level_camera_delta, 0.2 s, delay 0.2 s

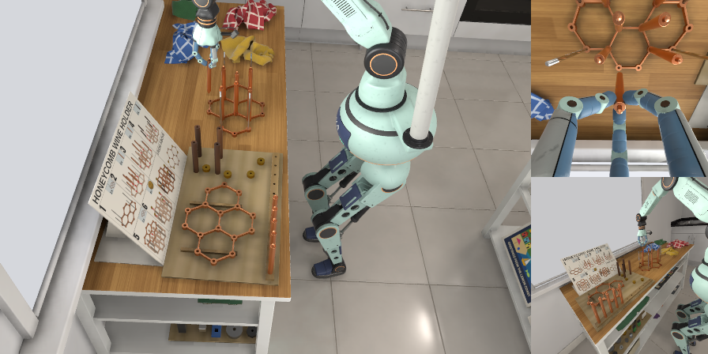R -139 1005 1406, 1 100 0, -50 0 -87, 10, tips 0 -14 145, 12 6 145, -10 6 145. Base. Camera 1189, 4 75 66, 100 -6 0

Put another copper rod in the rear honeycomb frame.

R501530500500500500490t500506497i491495495m509495495
